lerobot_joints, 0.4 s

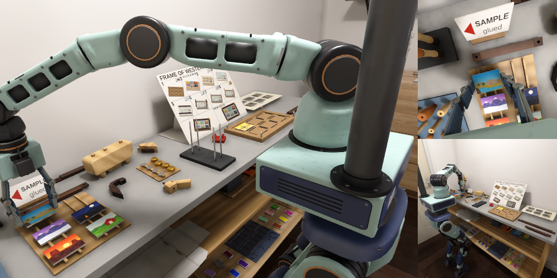R joints -39 73 5 40 -8 64 43, 570 455 48, 7 1 -100, 3 -100 0, 71. Torso joints 384. Base. Camera -164 573 477, 62 -66 -41, -75 -66 -6
{"j1.pos": -39.3, "j2.pos": 73.1, "j3.pos": 5.4, "j4.pos": 39.9, "j5.pos": -8.5, "j6.pos": 63.9, "j7.pos": 42.6, "grip.pos": 51, "t1.pos": 384.2, "forward.pos": 0.0, "left.pos": 0.0, "turn_left.pos": 0.0}

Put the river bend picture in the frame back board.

{"j1.pos": -32.3, "j2.pos": 59.7, "j3.pos": 5.3, "j4.pos": 64.6, "j5.pos": -8.4, "j6.pos": 52.7, "j7.pos": 38.3, "grip.pos": 46, "t1.pos": 384.1, "forward.pos": 0.0, "left.pos": 0.0, "turn_left.pos": 0.0}
